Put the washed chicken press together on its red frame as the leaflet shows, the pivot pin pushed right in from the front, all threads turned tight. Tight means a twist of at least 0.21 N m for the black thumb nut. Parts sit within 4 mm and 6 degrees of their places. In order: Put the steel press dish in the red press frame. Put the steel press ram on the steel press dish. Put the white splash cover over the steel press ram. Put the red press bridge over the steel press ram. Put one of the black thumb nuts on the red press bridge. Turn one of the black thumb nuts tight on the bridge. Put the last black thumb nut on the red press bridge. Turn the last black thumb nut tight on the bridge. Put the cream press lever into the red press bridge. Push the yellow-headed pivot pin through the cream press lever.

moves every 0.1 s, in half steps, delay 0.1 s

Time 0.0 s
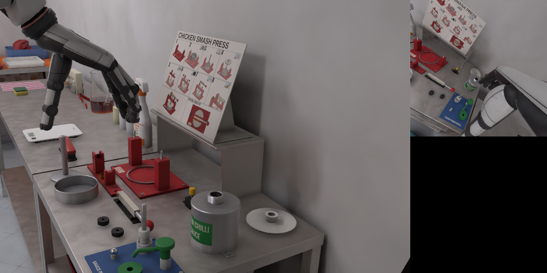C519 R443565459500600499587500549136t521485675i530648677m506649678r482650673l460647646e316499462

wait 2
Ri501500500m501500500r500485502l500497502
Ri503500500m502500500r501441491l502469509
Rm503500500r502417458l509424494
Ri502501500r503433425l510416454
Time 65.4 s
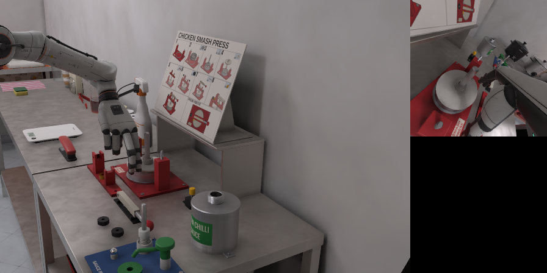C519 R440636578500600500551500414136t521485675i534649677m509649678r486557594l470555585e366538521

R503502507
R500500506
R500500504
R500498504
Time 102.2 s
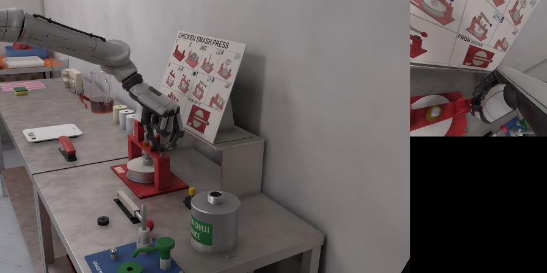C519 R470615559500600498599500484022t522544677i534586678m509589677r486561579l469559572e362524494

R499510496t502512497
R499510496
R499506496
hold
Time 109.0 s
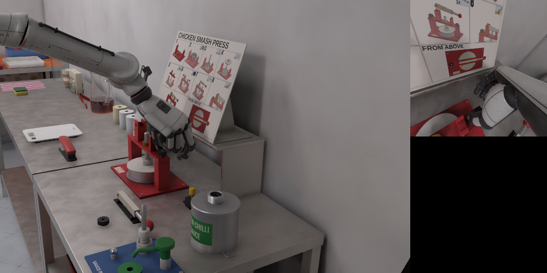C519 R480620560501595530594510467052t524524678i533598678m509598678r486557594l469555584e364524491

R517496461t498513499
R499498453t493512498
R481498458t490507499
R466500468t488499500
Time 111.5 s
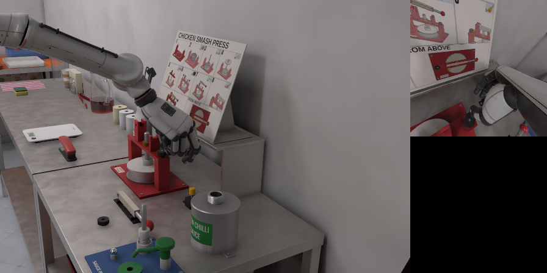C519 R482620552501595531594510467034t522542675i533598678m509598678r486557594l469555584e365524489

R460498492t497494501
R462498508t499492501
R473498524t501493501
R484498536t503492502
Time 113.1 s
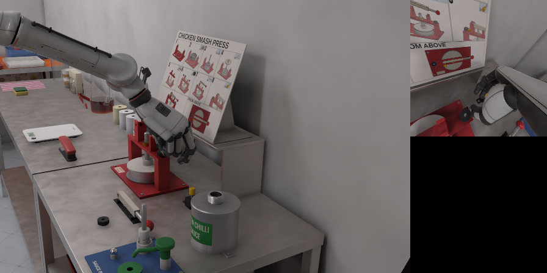C519 R479619550502595531594509467032t523545675i533598678m509598678r486557594l469555584e362522487

R477502492498496501500t498493501
R492498497498488501500t503497501
R501498502496480501500
R502498506494474502500
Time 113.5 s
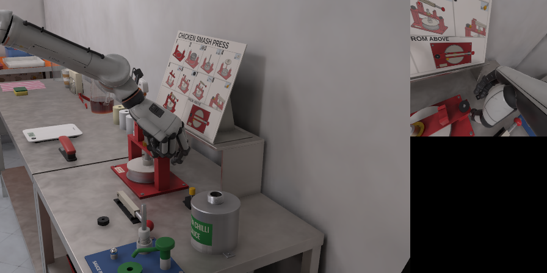C519 R475619549499595530596509472042t520535676i533598678m509598678r486557594l469555584e358521485

R502496506494468500500t501500500
R503496507493466498500
R502496510493466498500
R500496511493466498500
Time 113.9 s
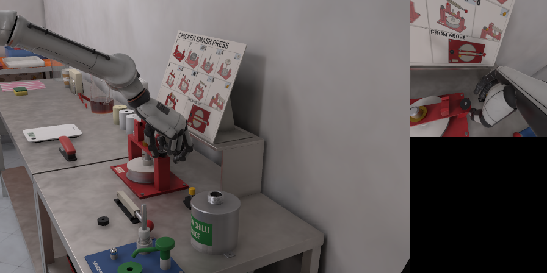C519 R475619551493597523600509496042t521535677i533598678m509598678r486557594l469555584e360522485

R499498509493466498500
R499498509495466498500
R497496510497466497500
R495496510496464495500
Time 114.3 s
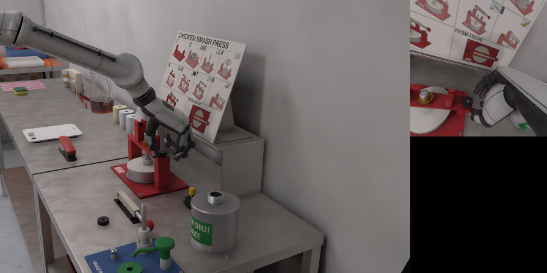C519 R475619553489598515597508522042t521535677i533598678m509598678r486557594l469555584e363523486

R495496510496464495500
R495496509496466495500
R492496507495468493500
R492496507495466493500
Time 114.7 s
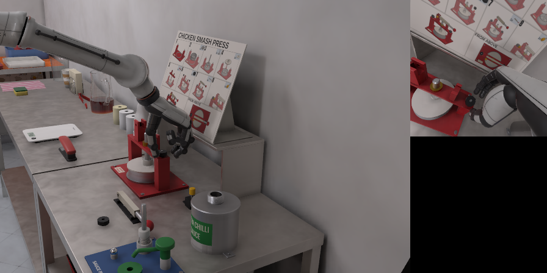C519 R474619555490599507588506547042t521535677i533598678m509598678r486557594l469555584e365523486

R492498507497466493500
R492498507500466494500
R490498506500466494500
R489498504499468492500
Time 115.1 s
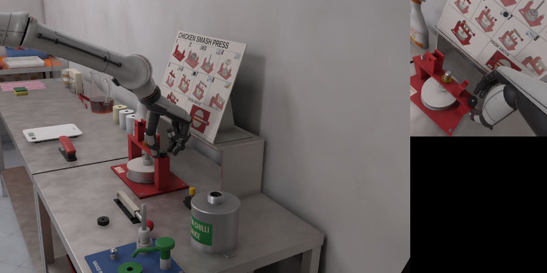C519 R473619557494600502573503568042t521535677i533598678m509598678r486557594l469555584e367524487

R489498504500470494500
R489496504500474496500
R492498501500480496500
R494498500501486497500
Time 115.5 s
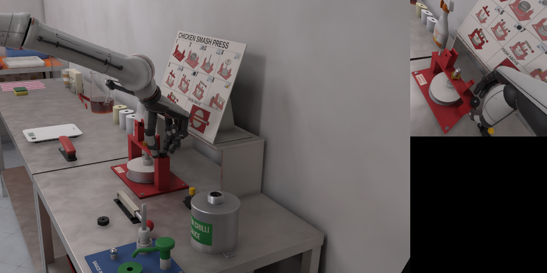C519 R471619559499600500556501583042t521535677i533598678m509598678r486557594l469555584e367524486

R496498500502492499500
hold
R497498499500500500500
hold
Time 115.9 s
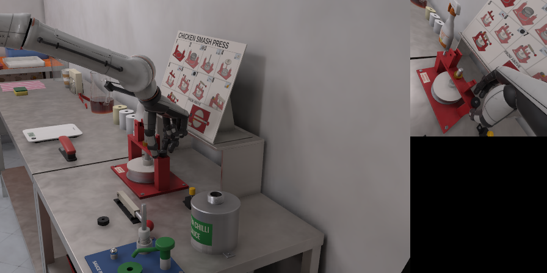C519 R470619559500600500552500585042t521535677i533598678m509598678r486557594l469555584e368524486

hold
Rt500505500i500495500m500495500
hold
Rt500505500i500494500m500495500
Rt500504500i500494500m500495500
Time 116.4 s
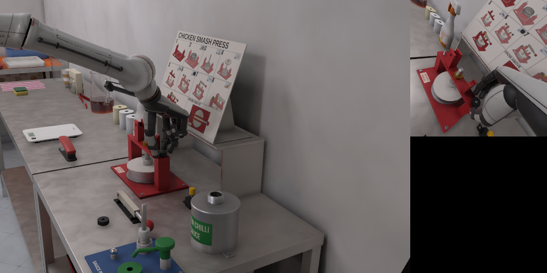C519 R470619559500600500552500585034t521539677i533594678m509594678r486557594l469555584e368524486

Rt500504500i500494500m500495500
Rt500504500i500494500m500495500
Rt500499500i500494500m500495500
Rt500505499i500497499m500498499l501500500
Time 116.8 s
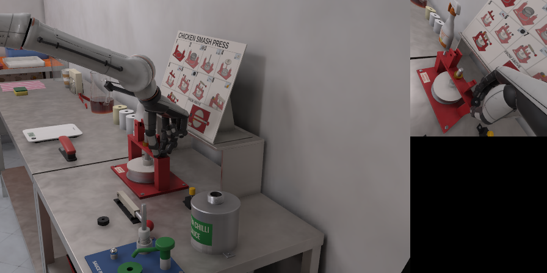C519 R470619559500600500552500585025t521542677i534587679m509589678r486557594l469555584e368524486

Rt502517495i499493497m500494497r500501497l501501497
R499498496t503528491i498488495m500489494r500500496l501501496
R499496496500504500500t503530490i497486495m500487494r500500496
R499496498500510500500m499486494r500500496l501501496
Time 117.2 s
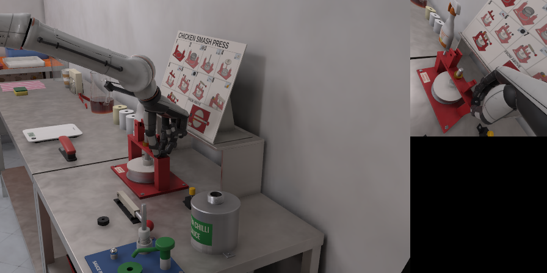C519 R470619559500600500552500585021t522544676i534586678m509588677r486557591l470556581e368524486

R499496498500520500500r500500496
R499498498500528500500i498486495r500500496l500501497
R499498498499532498500r499501496l500501497
R499498496499534498500
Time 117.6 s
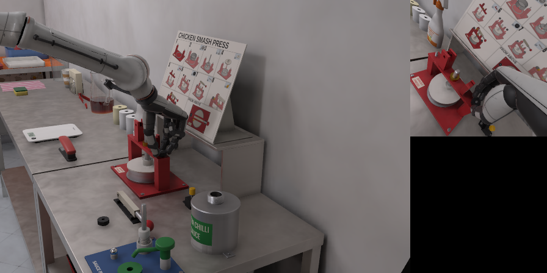C519 R470619559499600500566500575021t521545676i534585678m508588677r486557586l470558577e365523486

R499498496499536498500r500501496l500501497
R499498496499536498500
R499498496500536500500r500501497l500501497
R499498496500536500500
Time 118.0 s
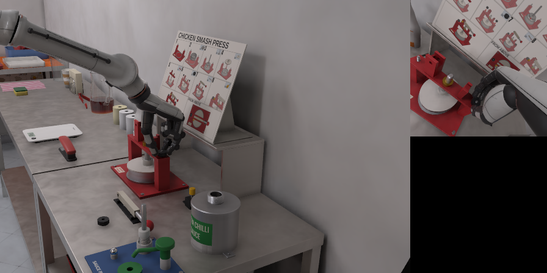C519 R470619559500600500584500555021t520545676i534585678m508588678r486558581l469559573e361522486

R499498496497536499500t505528491r499502499
R499498496497538499500
R499498496498538501500t506528491r499502499
R499498496500538500500t507525492i497488496m500486494
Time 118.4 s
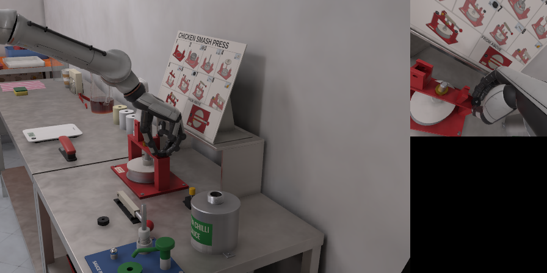C519 R470619559500600500595500530020t518545676i534585678m508589678r486560580l469560572e360522488

R499498496500536500500t508526492i497487496m500485494
R499498496498536501500t509527491i497487495m499484493
R499498496498534501500t510527491
R498498494497528499500i496487495
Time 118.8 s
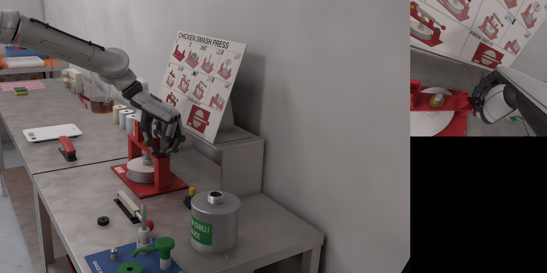C519 R470619559500600501600500504019t517546676i535584678m508588678r485561579l469560572e360522490

R500498494497522499500
R500498494498518501500
R500498494500512500500t512527491
R500498494500506500500
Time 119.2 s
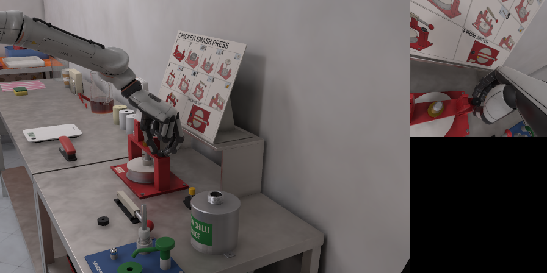C519 R470619559501600500599499489019t516546676i534584677m508588677r485561579l469560572e361523493

Rt514527491
hold
hold
Rt507514496i498493498m500492497
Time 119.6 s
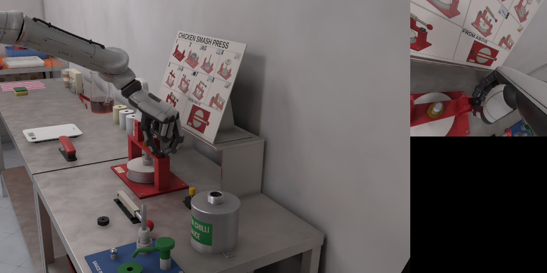C519 R470619559501600500599499489019t517546676i535584678m508588678r485561579l469560572e361524493

Rt499500500i500499500m500499500
Rt500499500i500501500m500501500
Rt500499500i500502500m500501500
Rt501499500i499502500m500502500
Rt500498500i499502500m500503500
Rt502493500i500509500m500507500r500500504l501498505
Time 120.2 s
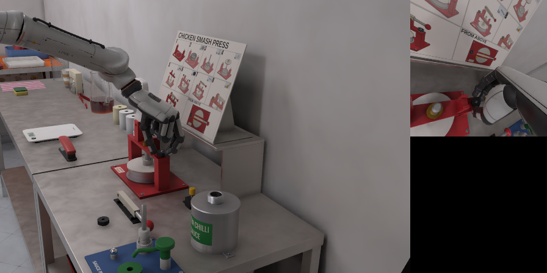C519 R471619559501600500599499488024t516543676i535587678m508590678r485561579l469560572e362524493

Rt504493500i499510499m501505500r500498505l500498505
Rt504496501r500497509l501497508
R497498499i499502500r500498507l500499505
Rt501501500i500499501r500501505l500501504
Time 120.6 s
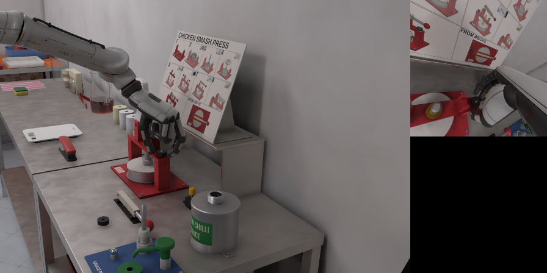C519 R471619559501600500599499487039t520536676i534597677m509596678r486558586l469557578e362524493

Rr500500503l501500502
Rr500500503l501500502
hold
Rr500499502l501499502
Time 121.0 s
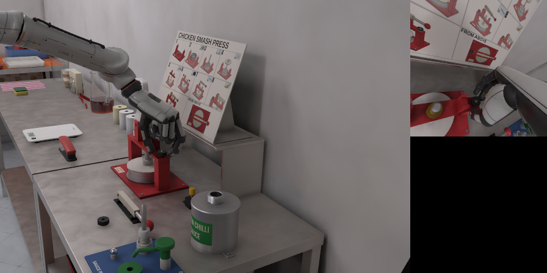C519 R470619559501600500599499487038t521537676i534596678m509596678r486558592l469557583e362524493

R499498498500496500500
R499498498500488500500
R499498498500480500500
R499498498500474500500
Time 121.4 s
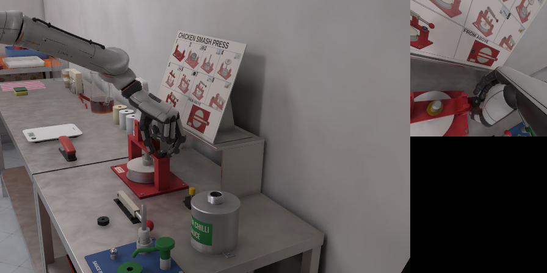C519 R470619559501600499600499494038t521537676i534596678m509596678r486557594l470555584e361523493

R499498498501468502500
R499498498503464501500
R499498498503464501500
R499498496502464499500
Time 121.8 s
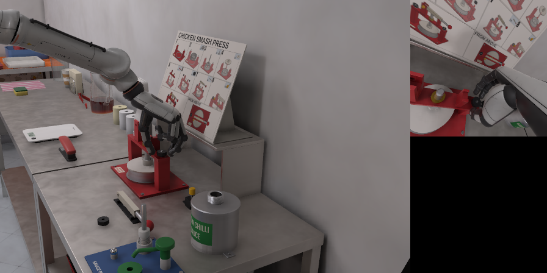C519 R470619559500600499598500518038t521537676i534596678m509596678r486557594l470555584e360522490

R499498498502464499500
R499496498502464499500
R499496498503464501500
R499496496503464501500
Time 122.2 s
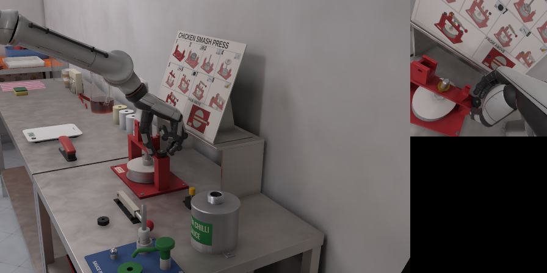C519 R470619559500600499590501544038t521537676i534596678m509596678r486557594l470555584e360522487

R499498498502464499500
R499498498502464499500
R499498498503466501500
R499498498503466501500
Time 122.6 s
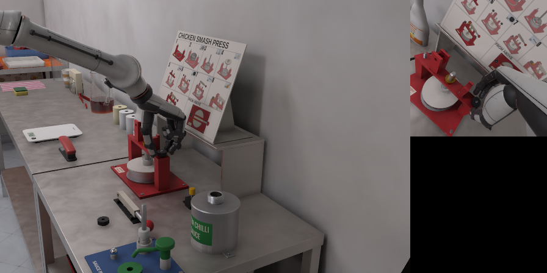C519 R471619559501600499574500567038t521537676i534596678m509596678r486557594l470555584e362522486

R499498498503468501500
R499496498503474501500
R499498498503480501500
R499498498503484501500
